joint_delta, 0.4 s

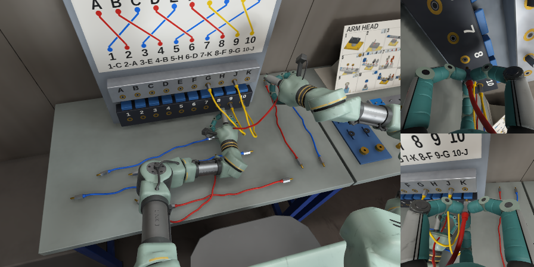R joints 90 53 -75 127 69 -90 -136, 595 -210 1132, 87 13 -47, -18 -81 -56, 10, tips 0 -15 131, 11 3 131, -12 3 131. L joints 69 3 -106 83 8 -94 -38, 662 -85 924, 99 -13 -6, 8 9 99, 9, tips 0 14 131, 10 -5 132, -11 -6 131. Torso joints 354. Base. Camera 74 168 1698, 55 -16 -82, -23 -97 3

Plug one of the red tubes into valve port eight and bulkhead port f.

R501497500499502498502490t500508495i493498496m508491492 L500499501496501502500491t500488493i484509487m516509488 B500500500
